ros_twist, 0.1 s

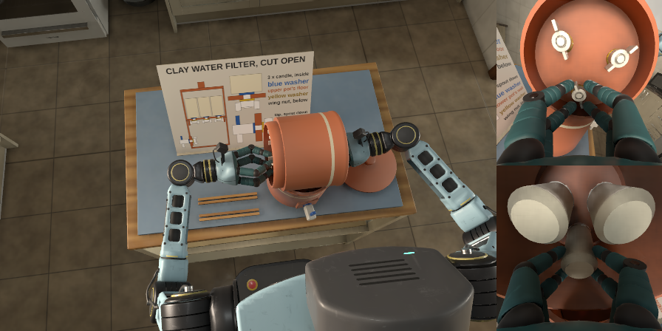R 415 -77 1030, -3 97 -24, 100 0 -10, 35, tips 18 -26 130, 19 25 130, -19 24 130, -19 -24 130. L 414 49 1033, 1 -100 -3, -93 -2 37, 12, tips 18 14 131, 19 -14 131, -19 -12 131, -19 14 131. Base. Camera 110 136 1941, 32 -4 -95, -13 -99 0

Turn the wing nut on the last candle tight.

right_twist: {linear: {x: 0.000, y: 0.000, z: 0.000}, angular: {x: 0.00, y: 0.00, z: 0.00}}
right_gripper: {position: 0.020}
right_thumb: {thumb_x: 0.000, thumb_y: 0.000, thumb_z: 0.000}
right_index: {index_x: 0.000, index_y: 0.000, index_z: 0.000}
right_middle: {middle_x: 0.000, middle_y: 0.000, middle_z: 0.000}
right_ring: {ring_x: 0.000, ring_y: 0.000, ring_z: 0.000}
left_twist: {linear: {x: -0.002, y: 0.003, z: 0.002}, angular: {x: 0.03, y: -2.12, z: -0.08}}
left_gripper: {position: 0.011}
left_thumb: {thumb_x: 0.000, thumb_y: 0.000, thumb_z: 0.000}
left_index: {index_x: 0.000, index_y: 0.000, index_z: 0.000}
left_middle: {middle_x: 0.000, middle_y: 0.000, middle_z: 0.000}
left_ring: {ring_x: 0.000, ring_y: 0.000, ring_z: 0.000}
cmd_vel: {linear: {x: 0.000, y: 0.000}, angular: {z: 0.00}}
